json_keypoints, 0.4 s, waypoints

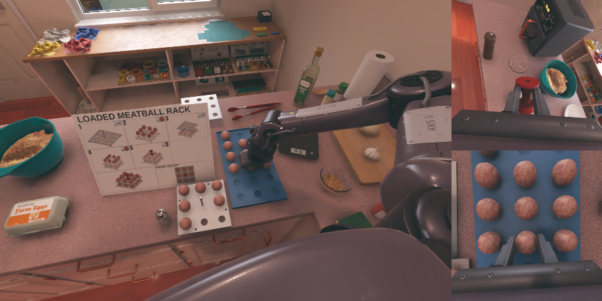R 479 -289 29, 29 -5 -95, -16 -99 1, 38. L 481 505 346, 61 42 -67, 77 -51 38, 21. Base. Head -23 53. Camera 124 -29 692, 55 -24 -80, -40 -92 0
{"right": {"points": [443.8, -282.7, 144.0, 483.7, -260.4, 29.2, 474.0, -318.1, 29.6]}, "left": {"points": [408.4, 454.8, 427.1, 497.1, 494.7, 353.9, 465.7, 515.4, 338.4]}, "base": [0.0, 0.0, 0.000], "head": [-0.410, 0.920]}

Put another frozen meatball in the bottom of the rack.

{"right": {"points": [427.6, -253.9, 201.1, 467.0, -232.3, 86.5, 459.4, -286.3, 86.7]}, "left": {"points": [407.8, 454.5, 427.5, 492.2, 497.3, 352.2, 469.6, 512.2, 341.0]}, "base": [0.0, -0.1, 0.000]}
